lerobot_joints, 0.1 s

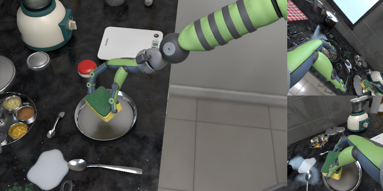R joints -22 37 -25 91 41 1 10, 826 -158 109, 40 56 -72, 81 -59 -1, 78, tips 15 -7 143, 23 85 144, 6 87 144. L joints 11 5 1 113 62 15 -6, 664 274 235, 45 -79 -42, -76 -58 28, 118, tips 15 27 141, 23 -110 144, 6 -110 144. Torso joints 366. Camera 643 372 851, 8 -60 -80, -99 -13 0
{"right_j1.pos": -21.9, "right_j2.pos": 37.0, "right_j3.pos": -24.5, "right_j4.pos": 91.4, "right_j5.pos": 40.8, "right_j6.pos": 0.8, "right_j7.pos": 10.2, "right_grip.pos": 66, "right_thumb_x.pos": 14.7, "right_thumb_y.pos": -6.9, "right_thumb_z.pos": 143.5, "right_index_x.pos": 23.2, "right_index_y.pos": 84.7, "right_index_z.pos": 143.9, "right_middle_x.pos": 6.2, "right_middle_y.pos": 86.8, "right_middle_z.pos": 143.8, "left_j1.pos": 11.2, "left_j2.pos": 4.9, "left_j3.pos": 1.0, "left_j4.pos": 113.4, "left_j5.pos": 61.9, "left_j6.pos": 15.4, "left_j7.pos": -5.9, "left_grip.pos": 100, "left_thumb_x.pos": 15.1, "left_thumb_y.pos": 27.5, "left_thumb_z.pos": 140.9, "left_index_x.pos": 23.2, "left_index_y.pos": -110.2, "left_index_z.pos": 143.8, "left_middle_x.pos": 6.1, "left_middle_y.pos": -110.3, "left_middle_z.pos": 143.7, "t1.pos": 366.0}

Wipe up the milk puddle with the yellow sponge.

{"right_j1.pos": -40.7, "right_j2.pos": 48.4, "right_j3.pos": -47.9, "right_j4.pos": 87.4, "right_j5.pos": 45.6, "right_j6.pos": 4.2, "right_j7.pos": 26.8, "right_grip.pos": 63, "right_thumb_x.pos": 14.7, "right_thumb_y.pos": -5.3, "right_thumb_z.pos": 143.9, "right_index_x.pos": 23.1, "right_index_y.pos": 82.8, "right_index_z.pos": 143.7, "right_middle_x.pos": 6.0, "right_middle_y.pos": 84.7, "right_middle_z.pos": 143.1, "left_j1.pos": 11.1, "left_j2.pos": 4.9, "left_j3.pos": 0.9, "left_j4.pos": 113.4, "left_j5.pos": 61.7, "left_j6.pos": 15.4, "left_j7.pos": -5.7, "left_grip.pos": 100, "left_thumb_x.pos": 15.1, "left_thumb_y.pos": 27.5, "left_thumb_z.pos": 140.9, "left_index_x.pos": 23.2, "left_index_y.pos": -110.2, "left_index_z.pos": 143.8, "left_middle_x.pos": 6.1, "left_middle_y.pos": -110.3, "left_middle_z.pos": 143.7, "t1.pos": 365.6}
